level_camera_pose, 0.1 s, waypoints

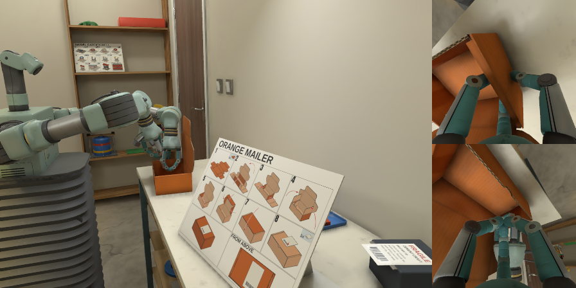R -246 324 1222, 19 93 32, -59 -16 79, 2, tips 0 -10 146, 7 4 146, -7 4 146. L -216 417 1311, -5 98 -20, -34 17 93, 4, tips 0 20 143, 8 0 142, -2 0 142. Base. Camera 451, 0 23 97, 100 2 0
R438581555519593532441484579002t500500500i500500500m500500500 L446604578495598480466517593004t500500500i500500500m500500500 B500500500

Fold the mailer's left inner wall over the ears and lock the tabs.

R435581558520592535443482580003i502501501m500501501 L446605578496598479467518593017t500482490i474510480m524512478
